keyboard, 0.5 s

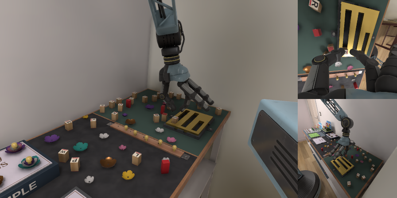R 137 315 722, 22 97 -5, 85 -22 -48, 13, tips 0 -19 176, 30 125 157, 0 17 178, -30 125 157. Base. Camera 394, 2 37 93, 100 -6 0

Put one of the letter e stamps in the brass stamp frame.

> a6 r2 w2 i6 q20 l1 z17 thumb 0 -4 0 middle 0 4 0
